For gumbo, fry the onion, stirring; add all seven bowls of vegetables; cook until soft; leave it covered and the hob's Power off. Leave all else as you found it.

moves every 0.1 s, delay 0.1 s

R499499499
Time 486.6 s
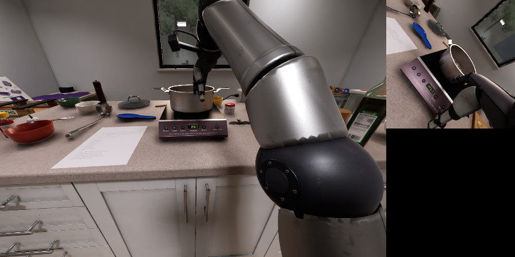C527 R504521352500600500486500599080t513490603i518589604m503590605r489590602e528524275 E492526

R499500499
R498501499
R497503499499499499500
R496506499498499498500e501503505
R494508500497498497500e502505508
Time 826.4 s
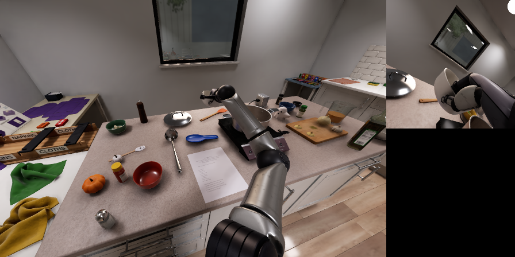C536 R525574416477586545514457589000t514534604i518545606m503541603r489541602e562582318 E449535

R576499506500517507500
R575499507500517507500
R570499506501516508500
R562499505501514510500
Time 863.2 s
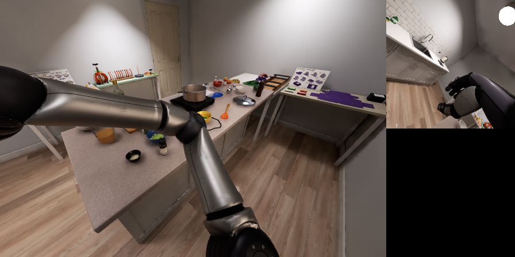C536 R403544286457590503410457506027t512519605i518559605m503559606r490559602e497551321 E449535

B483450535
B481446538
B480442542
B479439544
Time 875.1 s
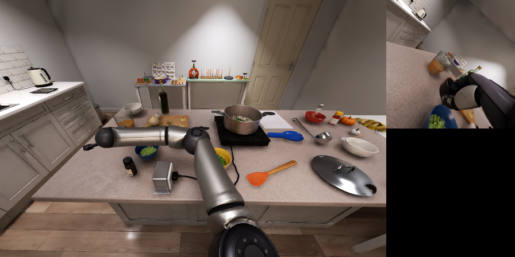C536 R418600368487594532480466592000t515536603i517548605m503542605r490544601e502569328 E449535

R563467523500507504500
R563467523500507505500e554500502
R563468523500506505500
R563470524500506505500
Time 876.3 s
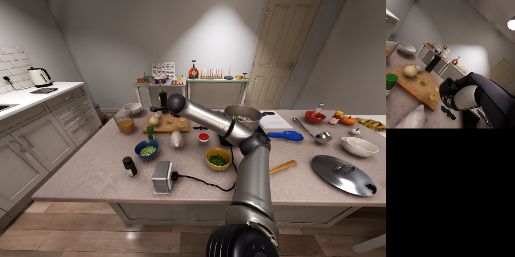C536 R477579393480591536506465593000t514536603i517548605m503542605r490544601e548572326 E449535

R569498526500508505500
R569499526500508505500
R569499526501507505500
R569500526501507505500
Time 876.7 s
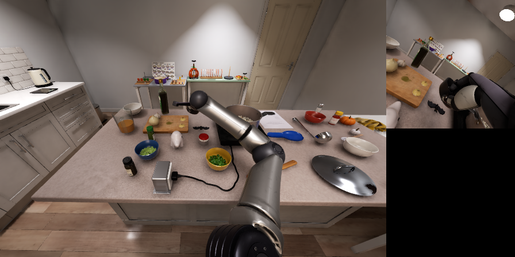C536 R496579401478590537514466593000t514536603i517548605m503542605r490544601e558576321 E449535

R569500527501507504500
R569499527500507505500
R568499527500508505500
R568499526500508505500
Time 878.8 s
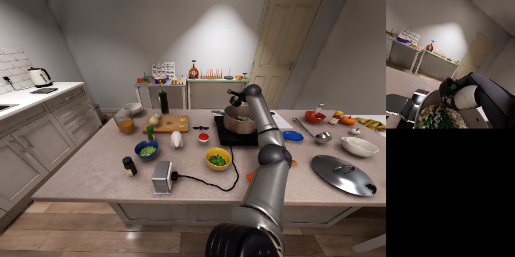C536 R558579426473586543540470586000t514536603i517547605m503542605r490545601e562578318 E449535

hold
hold
hold
R499499499500500502500
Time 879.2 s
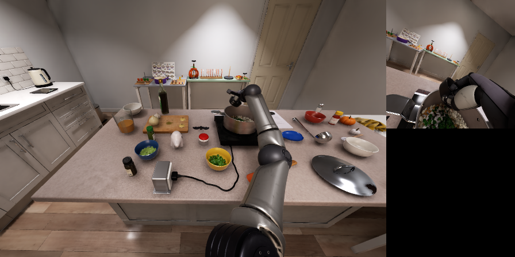C536 R558579426473586543540470586000t514536603i517547605m503542605r490545601e562578318 E449535

R499500499501500506500
R499500499502500512500
R499501499503500518500
R499502499504500522500
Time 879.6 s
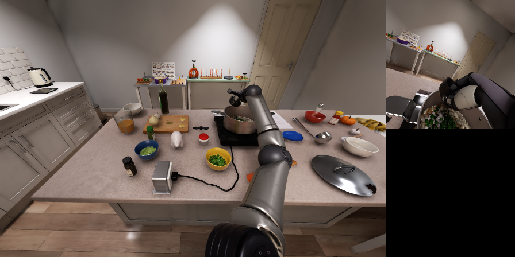C536 R557579427469585543541471586000t514536603i517547605m503542605r490545601e563578318 E449535

R499502499504500525500
R499502499504500525500
R500501498504500526500e509505493
R501500498504500526500
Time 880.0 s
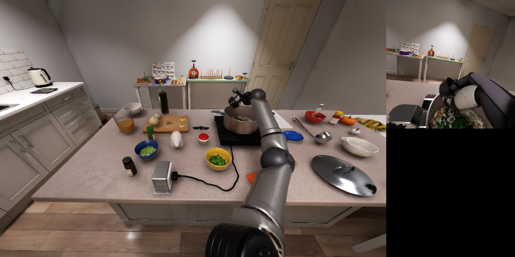C536 R557580427449573546548479585000t514536603i517547605m503542605r490545601e565581316 E449535

R502499498504500527500
R503499498504500527500t497534477m502484489
R503498498504500526500
R504498498504500526500
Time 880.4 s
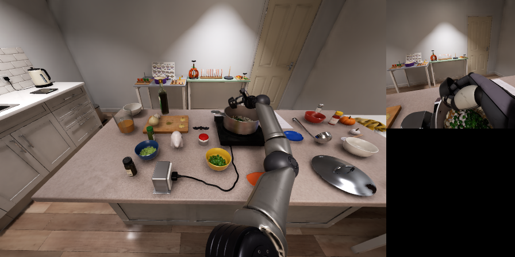C536 R557580427433556548552488585000t514536603i517547605m503542605r490545601e567583314 E449535

R504497498504500526500
R506498498504500526500
R507498498504500526500
R508498497504500526500
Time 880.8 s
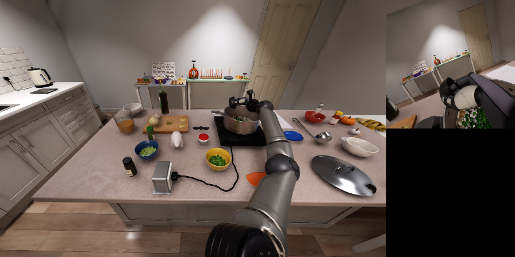C536 R558578427419531550553501585000t514536603i517547605m503542605r490545601e568585313 E449535

R509498497504500526500
R509497497504500526500
R509496497504500526500
R509494497504500527500
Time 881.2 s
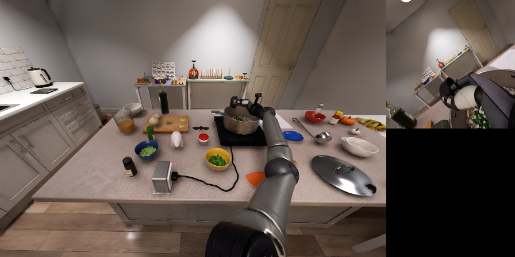C536 R561577426414505551551513585000t514536603i517547605m503542605r490545601e568588312 E449535

R509493497505500527500
R510491497504500527500
R510489497504500526500
R509487497504500526500
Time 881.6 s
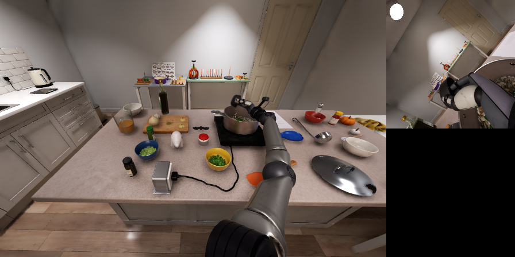C536 R564575426417478551546523586000t514536603i517547605m503542605r490545601e567592312 E449535

R508486497504500526500
R508486497504500525500
R507486497504500522500e499504500
R506488497503500519500e500502500
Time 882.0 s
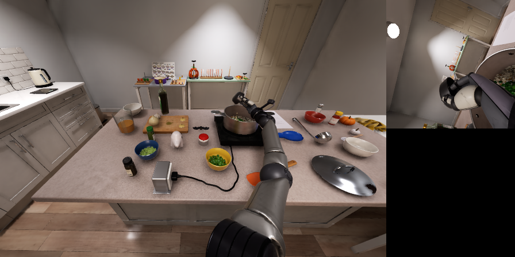C536 R567570425426454549538532587000t514536603i517547605m503542605r490545601e566594313 E449535

R504490498502500515500e501499500
R502492498502500511500
hold
R499498499500500501500
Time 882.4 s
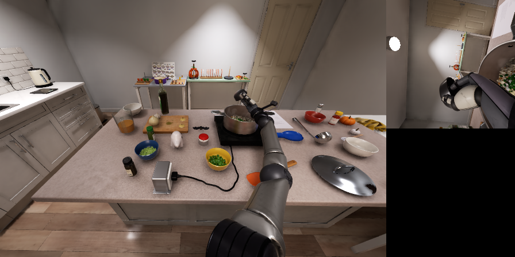C536 R570567425435441548532536588000t514536604i517547605m503542605r490545601e566595312 E449535

R497501499499500496500
R495504499498500489500
R493506499498500483500
R490509500497500476500
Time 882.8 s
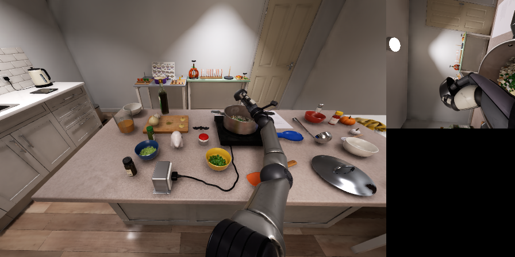C536 R569567425435441548533536588000t514536604i517547605m503542605r490545601e567594312 E449535

R487512500496500470500
R485514500495500465500
R485514500494500462500
R484512501494500461500m502483488
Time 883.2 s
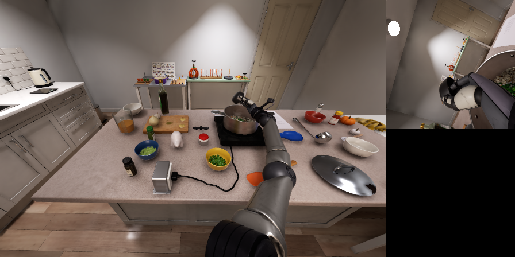C536 R566571425421464550542528586000t514536604i517547605m503542605r490545601e568591312 E449535

R484510501494500460500
R484507501494500460500
R485505501494500460500
R486503500494500460500e497488505
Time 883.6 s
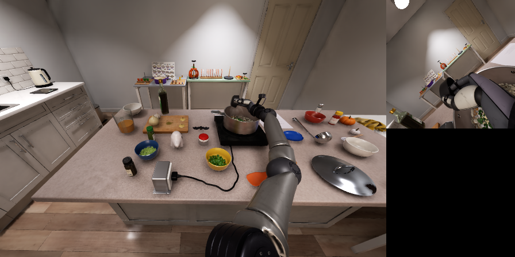C536 R561576426414502551551514585000t514536604i517547605m503542605r490545601e569586312 E449535

R487501500494500460500
R489499500495500459500
R491498501495500459500
R493497500495500459500
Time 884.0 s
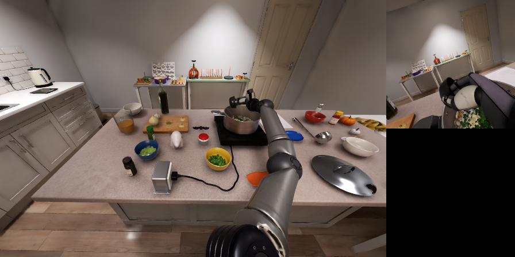C536 R558578426423541549553496585000t514536604i517547605m503542605r490545601e568582313 E449535

R495497500494501460500
R497497499494501460500
R499496499495501462500
R499496499496500469500
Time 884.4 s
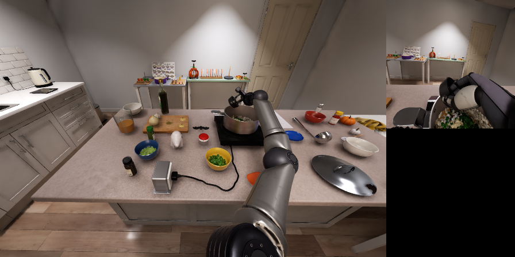C536 R557579427448572546547479586000t514536604i517547605m503542605r490545601e565579316 E449535

R500497499497500477500
hold
R500499499499500493500
hold
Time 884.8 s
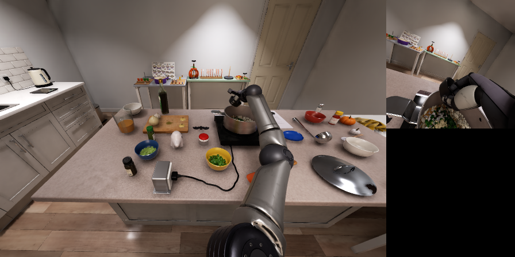C536 R558579427470585543540470587000t514535604i517547605m503542605r490545601e563577317 E449535

hold
hold
R491499496
R482499492500499499500
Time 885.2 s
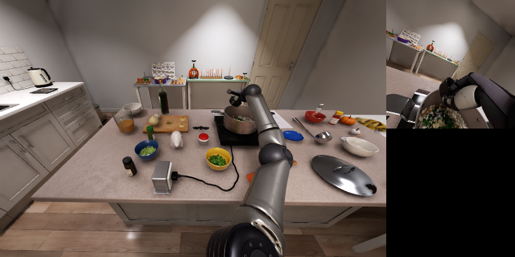C536 R558579427473586543539469587000t514535604i517547605m503542605r490545601e563577318 E449535

R467499486501497497500
R452498480501495496500
R440499475501493495500
R433499472500492495500
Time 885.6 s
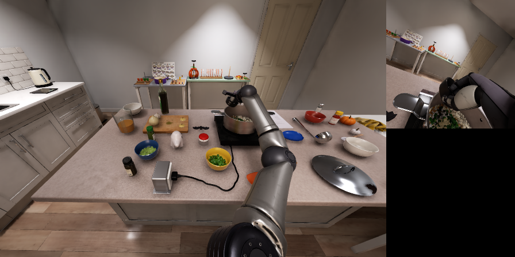C536 R552579424474587543538468587000t514535604i517547605m503542605r490545601e565579316 E449535

R429499471500492495500
R428500471500492495500
R428500471501492495500
R428499470501492495500
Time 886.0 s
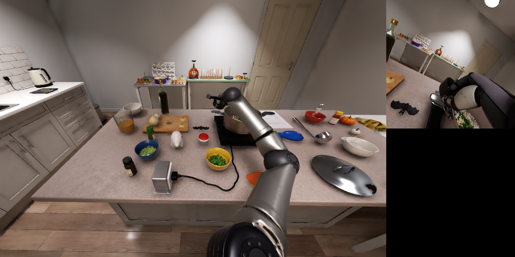C536 R529579415476588541528466590000t514535604i517547605m503542605r490545601e566579315 E449535

R428499470501492495500
R428499470501491495500
R428499471501491495500
R429500471501492494500
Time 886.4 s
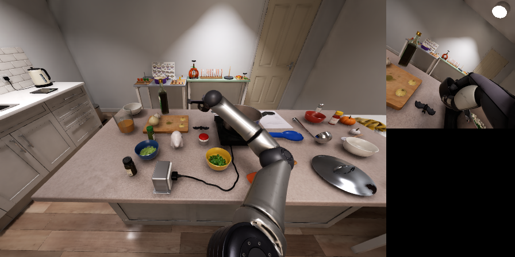C536 R507579406477589540518464591000t514535604i517547605m503542605r490545601e563578318 E449535

R429499471500492494500
R429499470500492494500
R429500470501492495500
R429502470501492495500
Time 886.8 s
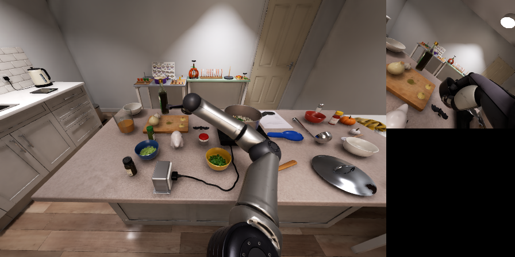C536 R488579398479590539509462592000t514535604i517547605m503542605r490545601e555575323 E449535

R429505471501492495500
R431509472501492495500e457494515
R432513472501492495500
R433518472501492495500
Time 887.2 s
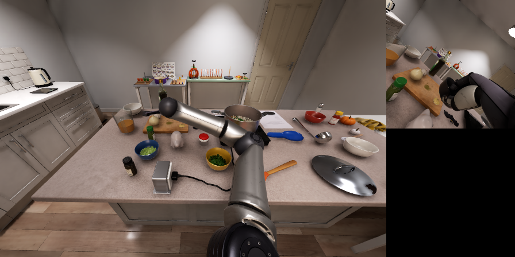C536 R464580389481591538498461592000t514535604i517547605m503542605r490545601e543572328 E449535

R434522472501492495500
R434526472501493495500
R435529473501493495500
R436531473501493496500
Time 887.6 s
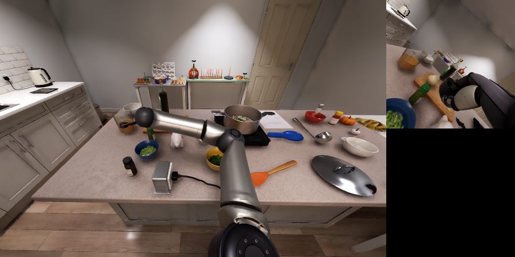C536 R444587380483591537488461591000t514535604i517547605m503542605r490545601e528571331 E449535

R436532473501493496500e446508499
R437533473501493496500
R437534473501493495500
R437534473501492495500
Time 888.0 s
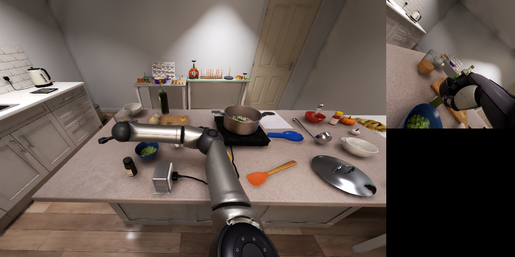C536 R424598372485592537480461590000t514535604i517547605m503542605r490545601e512573331 E449535

R437533472501492495500
R438533473501493496500
R442534475501493496500
R450537479501494497500
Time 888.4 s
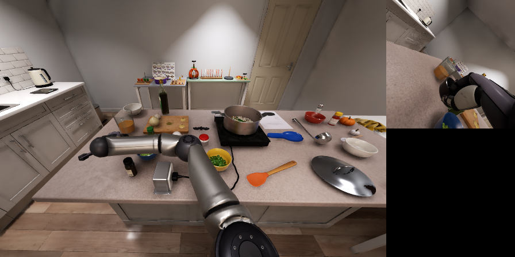C536 R407608365487592536471462588000t514535604i517547605m503542605r490545601e494576326 E449535

R464540486
R478543492501497499500
R489540497e483508489
R496536499e490507493
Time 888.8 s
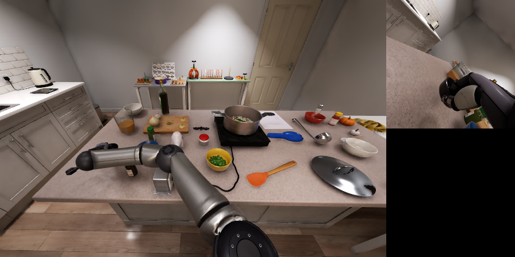C536 R392621360488593536465462586000t514535604i517547605m503542605r490545601e481581320 E449535

R499528500500500500500e494506495
R501522500t499527485i499481490m501487491r500498499e496506497
R501514500t498510496i500493497m500495497r500499500e495503497
Rt500499500i500501500m500501500r500501500e496500498
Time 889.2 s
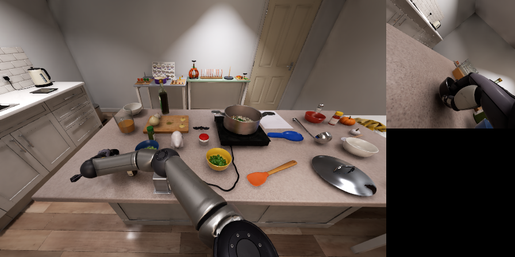C536 R390630360488593536464462585000t514535604i517547605m503542605r490545601e479582318 E449535

Rt499498500i500502500m500502500r500502500
Rt499498500i500503500m500503500r500504500
Rt499497500i500504500m500504500r500505500
Rt498487500i500513500m500514500r500510501
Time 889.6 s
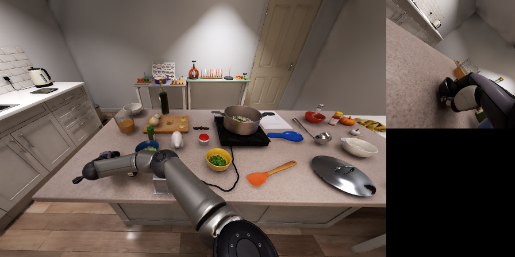C536 R390634360488593536464462585002t515532604i517550605m503544605r490547601e478583317 E449535

Rt498487500m500514500r500510501
Rt499490500i500507500r500508501
Ri500500501
Rt500499500i500498500
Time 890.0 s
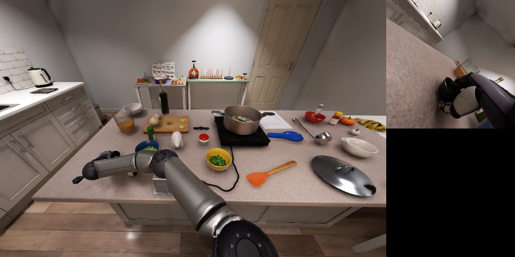C536 R390634360488593536464462585026t513520604i517561605m503558605r490557602e478583317 E449535

hold
hold
Rr500501500
hold
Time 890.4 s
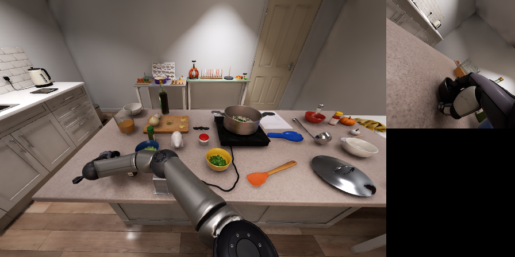C536 R390634360488593536464462585027t513519604i517559605m503559605r490559602e478583317 E449535

hold
hold
hold
R501499498
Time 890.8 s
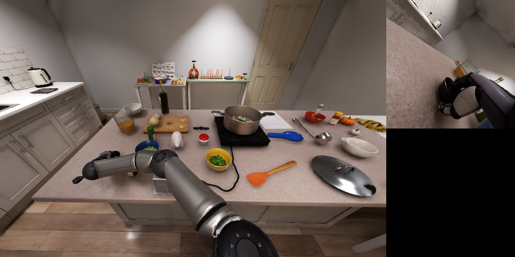C536 R390634360488593536464462585027t513519604i517559605m503559605r490560602e478583317 E449535

R502499498
hold
hold
hold
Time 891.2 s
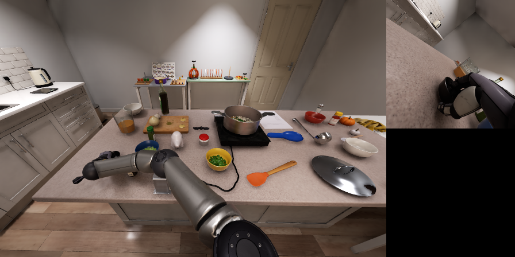C536 R391634360488593536464462585027t513519604i517559605m503559605r490560602e478583317 E449535

hold
R500493497
R500486495
R500474491
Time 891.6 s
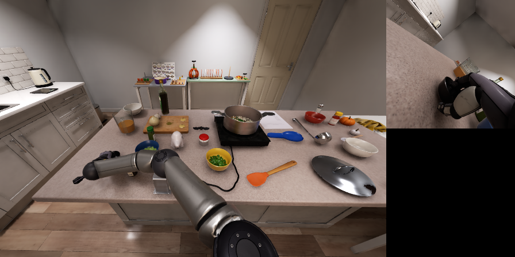C536 R391633360488593536464462585027t513519604i517559605m503559605r490560602e478583317 E449535

R501463488
R503452485500499500500e509477506
R507445485500497500500t500499500i500501500m500502500r500501500e516474509
R521449493500489499500e537476520
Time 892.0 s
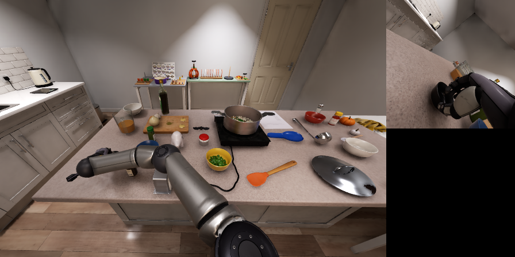C536 R391624357488593536464462585027t513519604i517559605m503559605r490560602e480577319 E449535

R537457502500481499500
R553468512499472499500i500501500
R563475517499467500500
R568482519499464500500
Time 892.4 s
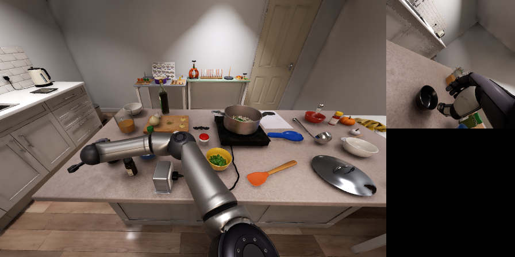C536 R400610357483593533450463579029t513519604i517560605m503561605r490561602e495570326 E449535

R569488519499463500500
R567493519499464500500
R564498519499465500500
R561502520500467500500
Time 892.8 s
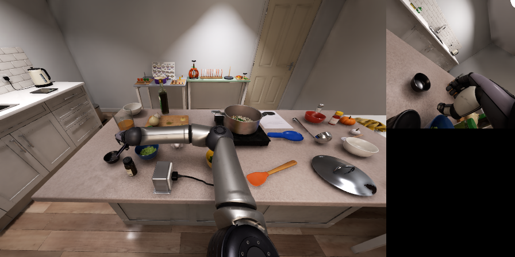C536 R420605363473594523424465555029t513519604i517561605m503561605r490561602e524569331 E449535

R559505520500468501500
R558507521500469501500
R558510520500468501500
R553509518500470502500
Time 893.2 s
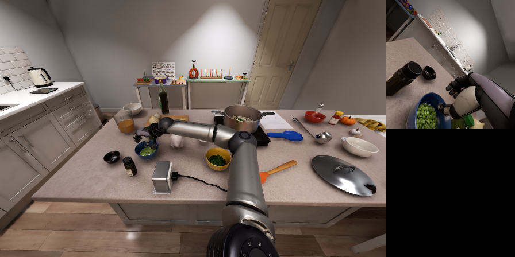C536 R438607369468594512410466526029t513519604i517561605m503561605r490561602e541573329 E449535

R542506513500474502500
R528503508501482502500
R515501504501489501500
hold
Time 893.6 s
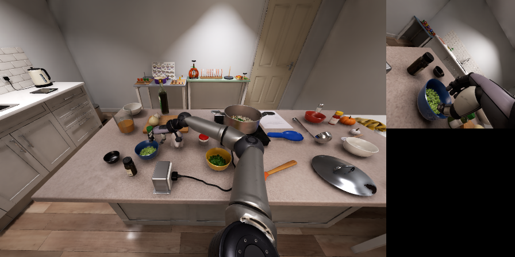C536 R453610374465594502406465500029t513519604i517561605m503561605r490561602e546577327 E449535

R502500500500498500500
hold
hold
hold
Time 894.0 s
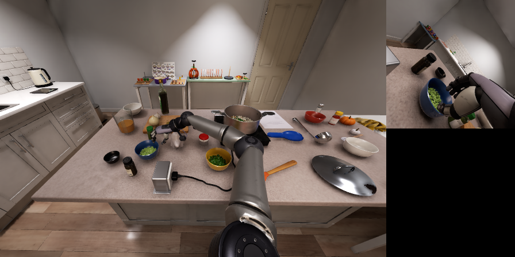C536 R455610375464593501407465496029t513519604i517561605m503561605r490561602e546577327 E449535

hold
hold
R499500499
hold
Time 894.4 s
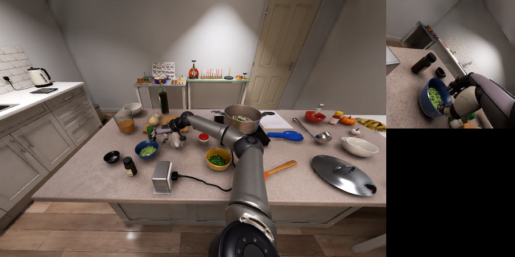C536 R455611375465594501407465496029t513519604i517561605m503561605r490561602e546577327 E449535

hold
hold
hold
R498503499
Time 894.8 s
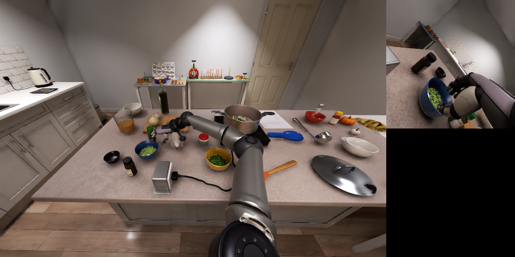C536 R454611375465594501407465496029t513519604i517561605m503561605r490561602e545577327 E449535

R497508499
R496518500
R494525501
R493529501
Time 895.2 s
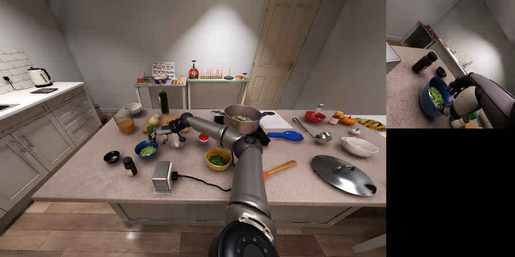C536 R454613375465594501407465496029t513519604i517561605m503561605r490561602e545577328 E449535

R493530501
R493527501
R493525501
R493523501
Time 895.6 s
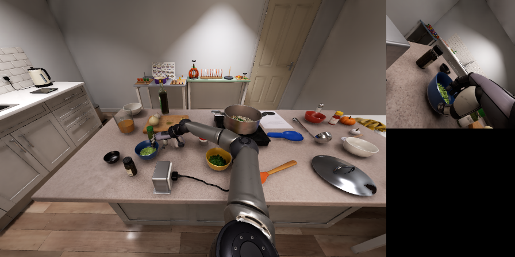C536 R452622376465594501407465496029t513519604i517561605m503561605r490561602e542579328 E449535

R494521501e491510502
R495515500
hold
hold
